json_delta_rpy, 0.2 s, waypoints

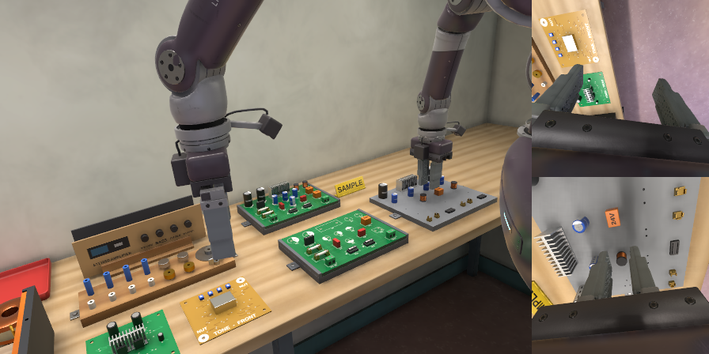R 282 -479 52, 0 1 -100, -83 56 0, 27. L 494 178 235, 0 0 -100, -59 81 0, 94. Base. Camera 205 538 482, 47 -81 -36, -88 -46 -11

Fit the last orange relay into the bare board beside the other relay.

{"right": {"position": {"x": -23.9, "y": -38.2, "z": -28.6}, "rotation": {"roll": -0.4, "pitch": 0.4, "yaw": -0.7}}, "left": {"position": {"x": -0.2, "y": 0.4, "z": -0.1}, "rotation": {"roll": 0.4, "pitch": -0.1, "yaw": -0.4}}, "base": {"forward": 0.1, "left": 0.1, "turn_left": 0.0}}
